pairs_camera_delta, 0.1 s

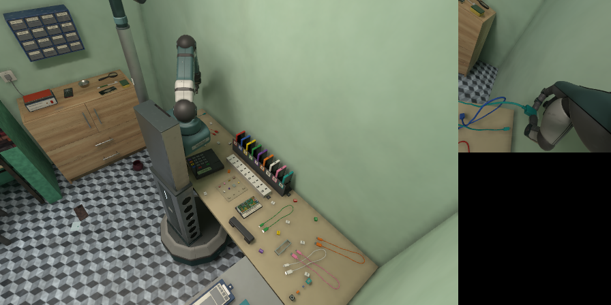R -240 -452 1803, 4 68 73, -8 -73 68, 3, tips 17 35 105, 21 60 108, 6 45 62. Base. Camera 1249, 1 -69 -73

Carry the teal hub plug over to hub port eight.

position x=+0 y=-10 z=-21 rotation rx=-0.3 ry=+0.1 rz=+0.0 grip=-3 thumb thumb_x=+2 thumb_y=+13 thumb_z=-7 index index_x=+0 index_y=-16 index_z=-10 middle middle_x=+0 middle_y=+0 middle_z=+0 | base forward=+0 left=+0 turn_left=+0.0
